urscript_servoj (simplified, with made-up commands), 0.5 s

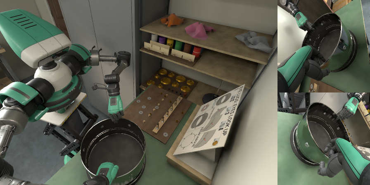R joints 94 64 -92 77 128 -86 -98, 483 -319 138, 13 3 -99, -31 95 -1, 18, tips 16 23 107, 17 69 108, 6 43 68, -10 40 60, -22 40 54. L joints 80 37 -73 122 71 -68 8, 387 -31 158, 16 6 -98, -31 95 0, 14, tips 15 -26 124, 16 -67 125, 6 -44 67, -10 -41 60, -22 -40 54. Torso joints 345. Base. Camera 668 -486 833, -24 70 -68, 95 32 0
right: servoj([1.6415, 1.1103, -1.6004, 1.3496, 2.2320, -1.5063, -1.7113])
right: rq_move(208)
right: set_thumb([0.016, 0.023, 0.107])
right: set_index([0.017, 0.069, 0.108])
right: set_middle([0.006, 0.043, 0.068])
right: set_ring([-0.010, 0.040, 0.060])
right: set_little([-0.022, 0.040, 0.054])
left: servoj([1.3902, 0.6506, -1.2818, 2.1241, 1.2358, -1.1858, 0.1446])
left: rq_move(217)
left: set_thumb([0.015, -0.026, 0.124])
left: set_index([0.016, -0.067, 0.125])
left: set_middle([0.006, -0.044, 0.067])
left: set_ring([-0.010, -0.041, 0.060])
left: set_little([-0.022, -0.040, 0.054])
set_torso([0.345])
set_base([0.000, 0.000, 0.0000])

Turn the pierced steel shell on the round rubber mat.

right: servoj([1.6415, 1.1080, -1.6005, 1.3460, 2.2322, -1.5086, -1.7113])
right: rq_move(192)
right: set_thumb([0.016, 0.019, 0.107])
right: set_index([0.017, 0.075, 0.108])
right: set_middle([0.006, 0.043, 0.076])
right: set_ring([-0.010, 0.040, 0.066])
right: set_little([-0.021, 0.039, 0.059])
left: servoj([1.3919, 0.6493, -1.2804, 2.1219, 1.2384, -1.1872, 0.1435])
left: rq_move(209)
left: set_thumb([0.015, -0.024, 0.124])
left: set_index([0.015, -0.069, 0.126])
left: set_middle([0.006, -0.044, 0.073])
left: set_ring([-0.010, -0.041, 0.065])
left: set_little([-0.021, -0.040, 0.058])
set_base([0.000, 0.000, 0.0002])
